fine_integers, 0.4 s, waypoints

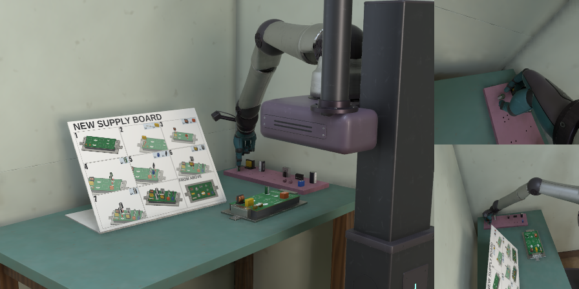R 743 -269 48, 3 4 -100, 79 -61 0, 12, tips 15 28 124, 15 66 125, 6 44 74, -10 40 66, -21 39 60. Base. Camera -822 1010 513, 78 -59 -20, -60 -80 0
74330,-26902,4804,-27962,-13765,-656,1189,1498,2782,12420,1490,6564,12502,626,4378,7431,-955,3985,6599,-2126,3872,5957,0,0,0

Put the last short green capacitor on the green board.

74448,-26773,3807,-27966,-13786,-680,1197,1494,2779,12421,1456,6605,12501,615,4376,7388,-958,3949,6590,-2091,3853,5951,-1,-13,0
